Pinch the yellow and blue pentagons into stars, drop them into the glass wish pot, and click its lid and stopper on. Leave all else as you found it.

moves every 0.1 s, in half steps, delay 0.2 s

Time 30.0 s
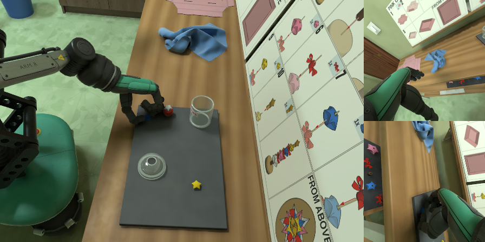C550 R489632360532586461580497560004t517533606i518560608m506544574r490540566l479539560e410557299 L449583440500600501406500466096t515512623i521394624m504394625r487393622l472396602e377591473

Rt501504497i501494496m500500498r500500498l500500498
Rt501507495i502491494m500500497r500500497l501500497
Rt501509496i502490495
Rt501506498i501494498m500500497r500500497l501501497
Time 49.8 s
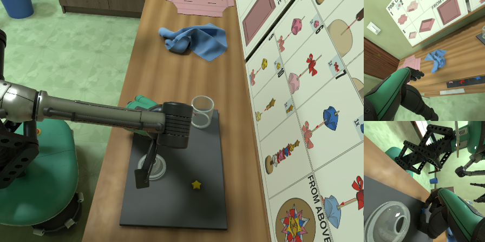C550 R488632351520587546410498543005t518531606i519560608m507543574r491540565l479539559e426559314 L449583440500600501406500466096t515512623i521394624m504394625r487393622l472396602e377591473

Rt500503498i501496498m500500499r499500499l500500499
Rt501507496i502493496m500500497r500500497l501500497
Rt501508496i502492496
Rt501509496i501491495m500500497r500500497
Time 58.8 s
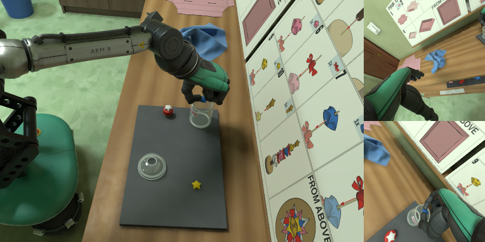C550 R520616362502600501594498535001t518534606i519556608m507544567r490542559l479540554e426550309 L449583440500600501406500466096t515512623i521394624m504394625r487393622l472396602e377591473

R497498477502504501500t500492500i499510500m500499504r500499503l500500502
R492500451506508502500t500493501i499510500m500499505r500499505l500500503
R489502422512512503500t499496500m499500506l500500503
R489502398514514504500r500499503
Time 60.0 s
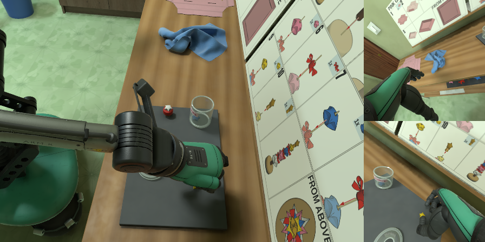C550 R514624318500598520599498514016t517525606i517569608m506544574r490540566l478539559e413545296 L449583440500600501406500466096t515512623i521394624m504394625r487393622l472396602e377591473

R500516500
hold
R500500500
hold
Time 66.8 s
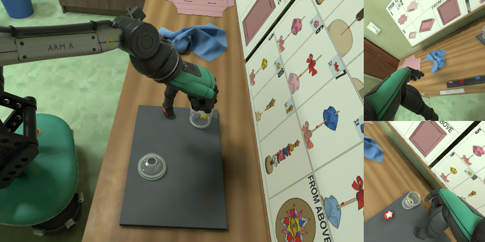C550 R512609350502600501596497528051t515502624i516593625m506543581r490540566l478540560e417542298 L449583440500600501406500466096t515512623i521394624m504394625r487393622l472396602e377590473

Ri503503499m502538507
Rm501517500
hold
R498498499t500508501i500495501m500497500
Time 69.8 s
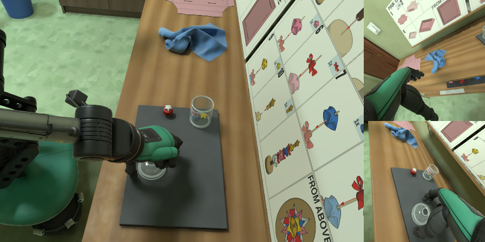C550 R493628327500600500577500564072t515504624i523590625m506590625r490540566l479539560e406537291 L449583440500600501406500466096t515512623i521394624m504394625r487393622l472396602e377590473

hold
Ri500495500m500495500
Rt500505500i500495500m500495500
Rt500505500i500495500m500495500
Ri500495500m500495500
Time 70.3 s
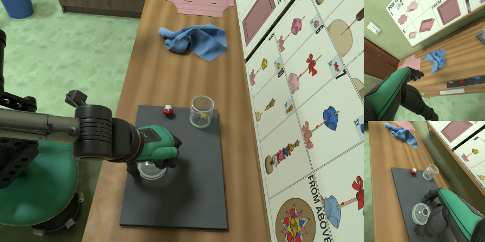C550 R493628327500600500577500564061t515510624i523585625m506586625r490540566l479539560e406537291 L449583440500600501406500466096t515512623i521394624m504394625r487393622l472396602e377591473

Rt500504500i500495500m500495500
R500500500t500499500i500495500m500500501
Rt500504500i500499500m500499500
Rt501511499i500497500m500496499r500501498l500501498
Rt501519498i500494499m500492498r500500497l500500497
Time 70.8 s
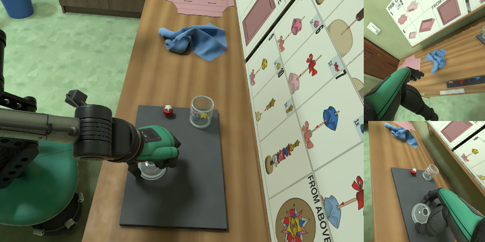C550 R493628327500600500577500564053t515512624i524579625m506581626r490540566l479539560e406537291 L449583440500600501406500466096t515512623i521394624m504394625r487393622l472396602e377590473

Ri499493499
Rt501518498i499491499m500490498r500500497l501500497
R502492501t501518497i499491499r500500497
R501478503l501501498
R511456515501496498500r500500497l500500498
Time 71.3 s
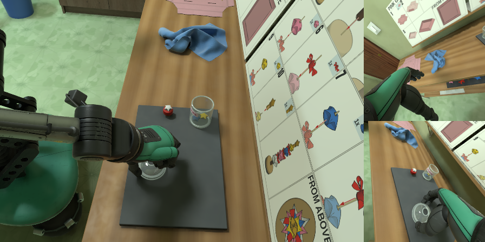C550 R493628327500600500577500564049t515515624i524579625m506580625r491540562l479539557e406537291 L449583440500600501406500466096t515512623i521394624m504394625r487393622l472396602e377590473

R529434538501492498500
R549430564500486500500r499501497l500500498
R562442580499482502500
R569458590499482502500e567532548
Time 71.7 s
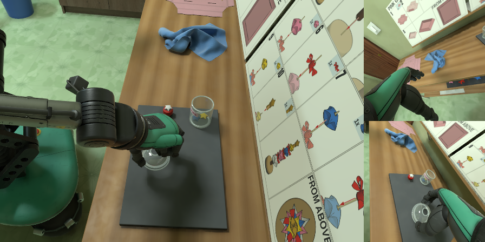C550 R495620331501600500575499566049t515515624i524579625m506580625r491540559l479540554e406536291 L449583440500600501406500466096t515512623i521394624m504394625r487393622l472396602e377590473

R572468591500480500500r500501499l500501499e575528560
R567474584501482498500
R554482573500484500500
R538490553500488500500r500501499l500501499
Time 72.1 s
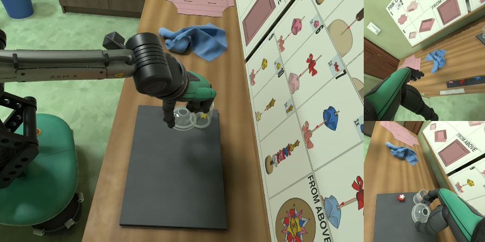C550 R510610349500600500565500576049t515515624i524579625m506580625r490541557l479540552e419542300 L449583440500600501406500466096t515512623i521394624m504394625r487393622l472396602e377591473

R527498535501492498500
R514502519
hold
R500500500
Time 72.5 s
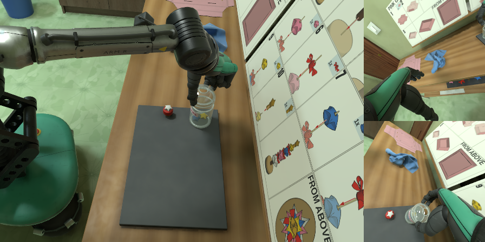C550 R519608361499600500558500581049t515515624i524579625m506580625r490542556l478541551e429546311 L449583440500600501406500466096t515512623i521394624m504394625r487393622l472396602e377591473

hold
hold
R500500500
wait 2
R494508498502500490500
R489516495501500481500
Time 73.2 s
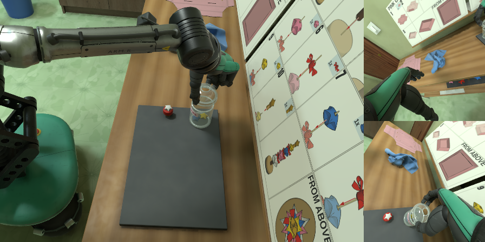C550 R519608362500600500558500581049t515515624i524579625m506580625r490542556l478542551e430546312 L449583440500600501406500466096t515512623i521394624m504394625r487393622l472396602e377591473

R487518495503500477500
R490514498505500478500
R494512498504500486500
R500510500
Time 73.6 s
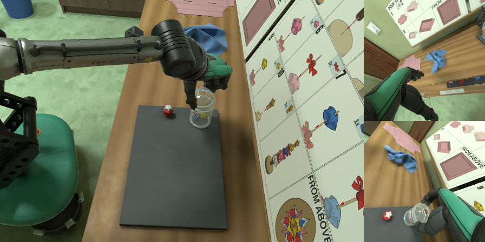C550 R518611361513599502557491581049t515515624i524579625m506580625r490542556l478542551e426547307 L449583440500600501406500466096t515512623i521394624m504394625r487393622l472396602e377591473

R506506502
R509502504499500502500
R510500502498500510500
R508502501497500518500
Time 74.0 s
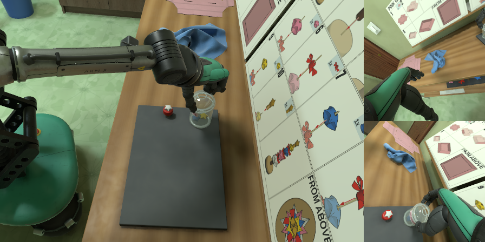C550 R518613361517599503557488581049t515515624i524579625m506580625r490542556l478542551e424547306 L449583440500600501406500466096t515512623i521394624m504394625r487393622l472396602e377591473

R508504501497500523500
R506506502496500520500
R504502502497500512500
hold
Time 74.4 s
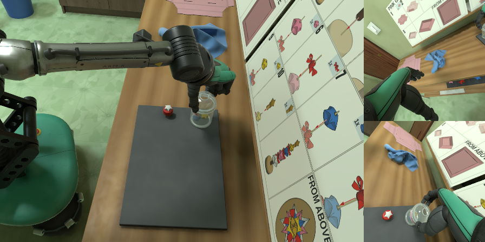C550 R520614361504600501558497581049t515515624i524579625m506580625r490542556l478542551e428549311 L449583440500600501406500466096t515512623i521394624m504394625r487393622l472396602e377591473

hold
R498506499500500500500
R498512499
R498516499
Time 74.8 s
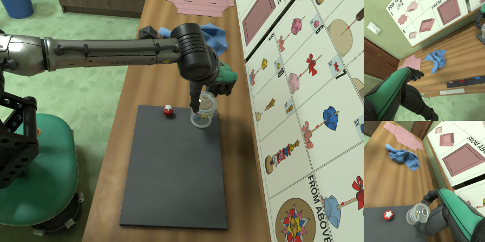C550 R520614361500600500558500582049t515515624i524579625m506580625r490542556l478542551e430549314 L449583440500600501406500466096t515512623i521394624m504394625r487393622l472396602e377591473

R498520499
R498524499
R499524497
Rm500492499r499501500
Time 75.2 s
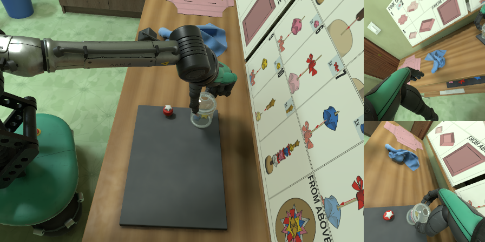C550 R520615361501600501558499581049t515514624i524578625m506579625r490542556l478542551e430549314 L448583440500600501406501466096t515512623i521394624m504394625r487393622l472396602e377591473

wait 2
R499516497
R499508497
R499500497
R499492497
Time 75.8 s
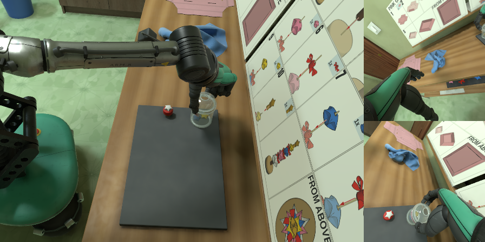C550 R520615361501600500558499581050t515514624i524578625m506580625r489543556l478542551e431550314 L448583440500600501406500466096t515512623i521394624m504394625r487393622l472396602e377591473

R498492499
R498492499
hold
R500496500
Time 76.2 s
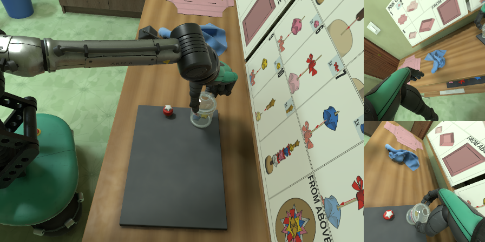C550 R520614361500600500558500581049t515515624i524579625m506580626r489543556l478542551e430549313 L449583440500600501406500466096t515512623i521394624m504394625r487393622l472396602e377591473

hold
hold
R499504502
R499510502
hold
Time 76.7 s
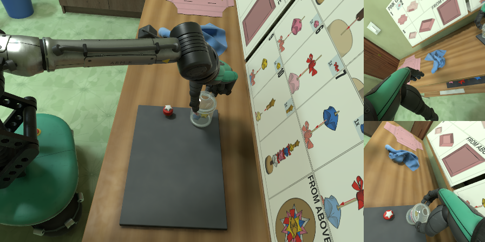C550 R520614361500600500558500581049t515515624i524579625m506580626r489543556l478542551e430549313 L449583440500600501406500466096t515512623i521394624m504394625r487393622l472396602e377591473

hold
hold
Rt501514498i499493499m500493499
Rt500505500i500498500m500498500
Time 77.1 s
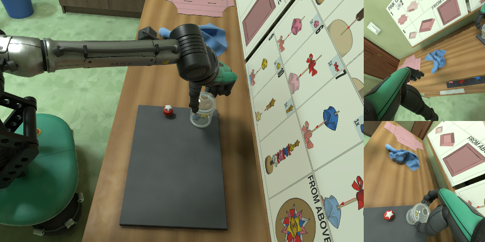C550 R520615361500600500558500581049t515515624i524579625m506580626r489543556l478542551e430549314 L449583440500600501406500466096t515512623i521394624m504394625r487393622l472396602e377591473

R501500498t500499500i500501500m500501500
R501496498t500499500i500501500m500501500
R498480499500504500500t500498500i500502500m500502500
R496462500500512500500t500498500i500502500m500502500e493474482
R490454502500530500500t500494500i500506500m500506500r500499501l500499501
R486460503500546500500t500491500i500509500m500509500r500498504l500500503
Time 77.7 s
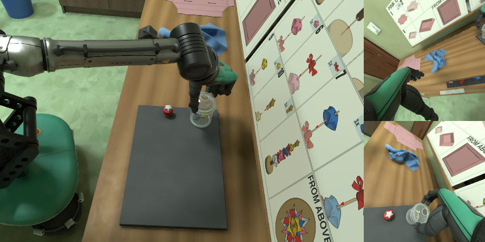C550 R520613361500600500559500581053t516513624i524580625m507581626r489543556l478542551e430549313 L449583440500600501406500466096t515512623i521394624m504394625r487393622l472396602e377591473

R481474503500552500500r500499503l500499503
R483482504500552500500r500499507l501498506
R483490504500554500500m500501499
R483492504500554500500l500500503
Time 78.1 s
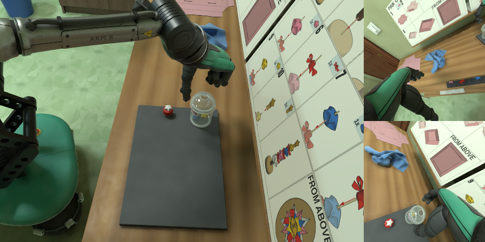C550 R517605362500600500579500561069t516505624i524589625m507590626r490541559l478541553e426542306 L449583440500600501406500466096t515512623i521394624m504394625r487393622l472396602e377591473

R483492504500554500500r500500502l500500502
R482494506500554500500t499500500r500500502
R483498504500554500500
R483500504500554500500l501500501
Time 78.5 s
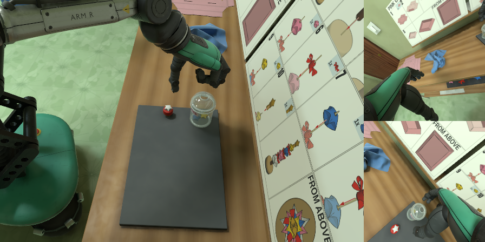C550 R513603362500600500596500527072t516503624i524590625m507591625r490541564l478540558e423541304 L449583440500600501406500466096t515512623i521394624m504394625r487393622l472396602e377591473

R483500504500554500500
R483500504500554500500
R482502506500554500500e522504525
R482506506499554502500
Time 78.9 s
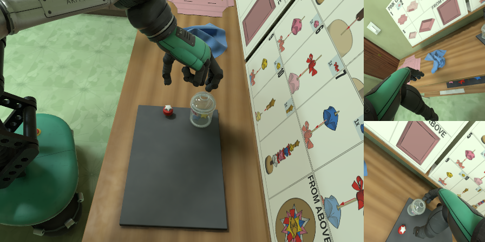C550 R510603363500600500599500488072t515503624i524590625m507591625r490541566l479539560e425542305 L449583440500600501406500466096t515512623i521394624m504394625r487393622l472396602e377591473

R482506506499554502500
R483510504499554502500
R481512503500554500500
R481516503500554500500
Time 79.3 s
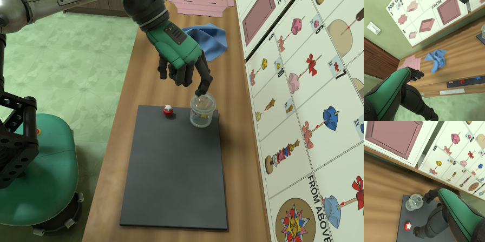C550 R506604364500600500587500451072t515503624i524590625m507591625r490541566l479539560e429544311 L449583440500600501406500466096t515512623i521394624m504394625r487393622l472396602e377591473

R481522503499552502500
R483532504499550502500
R486544503499542502500
R490552502500530500500e510518528
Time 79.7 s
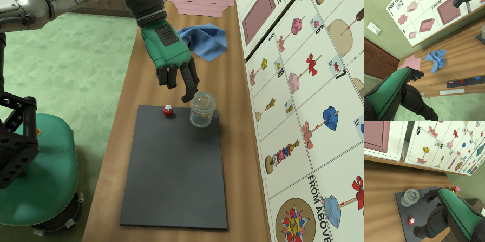C550 R503607364501600500562500421072t515503624i524590625m507591625r490541566l479539560e433548318 L449583440500600501406500466096t515512623i521394624m504394625r487393622l472396602e377591473

R496544500500516500500
R498530499
R498516499
R499506502
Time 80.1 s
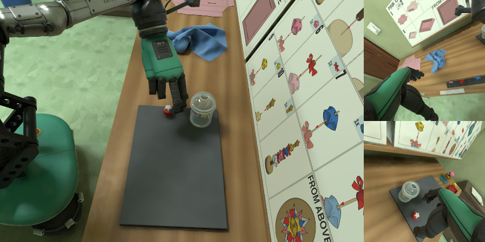C550 R501617365500600500542500409072t515503624i524590625m507591625r490541566l479539560e436552324 L449583440500600501406500466096t515512623i521394624m504394625r487393622l472396602e377591473

hold
R500500500
hold
hold
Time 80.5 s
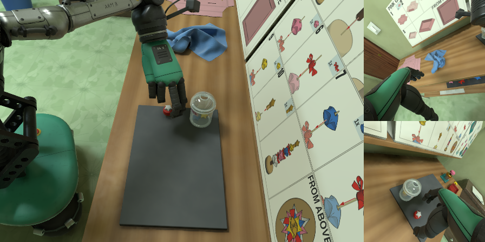C550 R500619365500600500542500409072t515503624i524590625m507591625r490541566l479539560e436553324 L449583440500600501406500466096t515512623i521394624m504394625r487393622l472396602e377591473

R499508497t500503500i500497500m500497500
R499518497t500509500i500492500m500491500
R498528499t500512500i500488500m500488500
R500528500t500512500i500488500m500488500
R500522500t500510500i500490500m500490500
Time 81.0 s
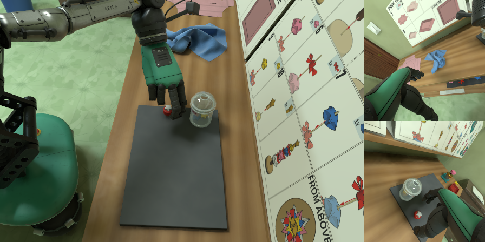C550 R500621365500600500542500409066t515506624i524587625m507587625r490541566l479539560e435553324 L449583440500600501406500466096t515512623i521394624m504394625r487393622l472396602e377591473

R500516500t500503500i499498500m500498500l500500499
Rt500499500i500498500m500499500l500499500
Rt500502500i500498500m500498500l501500500
Rt500505500i500496500r500500499l501500500
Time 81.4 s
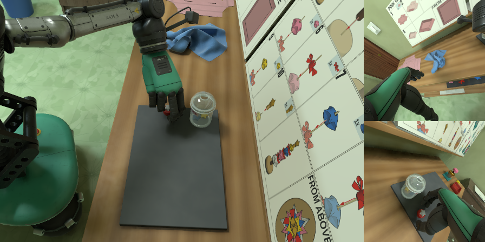C550 R500626364500600500542500409040t515519624i524574625m507575625r490541566l479539560e435555325 L449583440500600501406500466096t515512623i521394624m504394625r487393622l472396602e377591473

Rt500502500i500498500m500499500r501500500
Rt500502500i500498500m500499500
Rt500501500i500498500m500498500
Rt500505500i500495500m500496500
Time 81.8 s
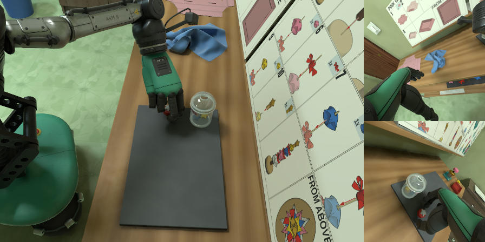C550 R500626365500600500542500409036t515521624i524572625m506573625r490541566l479539559e435555325 L449583440500600501406500466096t515512623i521394624m504394625r487393622l472396602e377591473

Ri500495500m500496500r499500500
Rt500505500i500495500m500496500
Rt500504500i500495500m500496500
Rt500504500i500495500m500496500
Rt500504500i500495500m500496500
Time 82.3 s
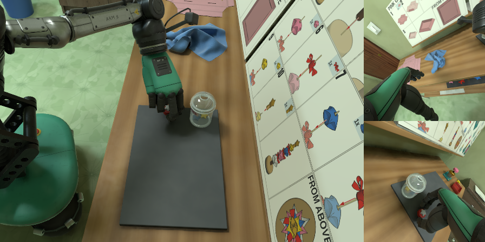C550 R500626365500600500542500409027t515526624i524566625m506569625r490540566l479539559e435555325 L449583440500600501406500466096t515512623i521394624m504394625r487393622l472396602e377591473

Rt500504500i500495500m500496500
Rt500502500i500499500m500496500
Rt500499500m500496501
Rt500503499i499497499m499500500
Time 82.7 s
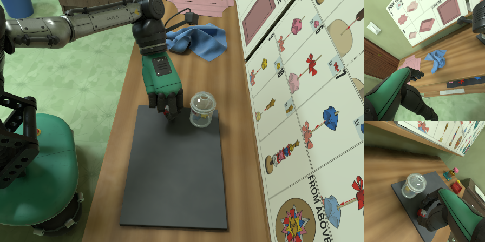C550 R500626365500600500542500409018t515529625i524561626m506564625r490540566l479539559e435555325 L449583440500600501406500466096t515512623i521394624m504394625r487393622l472396602e377591473

Rt501510497i499494498m500498498r500500499l500500499
Rt501515496i499492498m500496497r500500497l500500497
Rm500495498
R500498500r500500497
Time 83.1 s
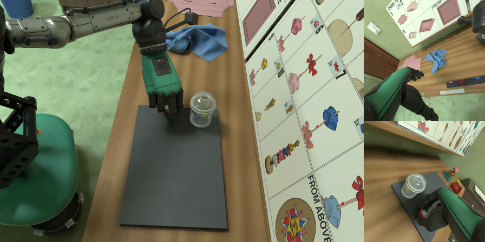C550 R500626365500600500542500409017t515530624i524560626m506562625r490540566l479539559e435555325 L449583440500600501406500466096t515512623i521394624m504394625r487393622l472396602e377591473

R500486500r500500497l501501497
R500468500i498492498m500494498
R510438498t502513496i498493497r500500497
R522414494m500493497r500501497l500500498
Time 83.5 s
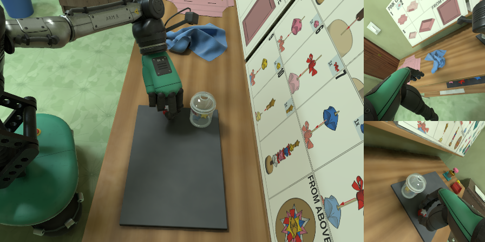C550 R500625365500600500542500409014t514531624i524559626m506563625r490540562l479539556e435555325 L449583440500600501406500466096t515512623i521394624m504394625r487393622l472396602e377591473

R543408490t502514496i498493497l500500498e515462506
R563422485r500501497l500500498
R567444485i499492498l500501498
R560466486t503515495i499491497r500501498
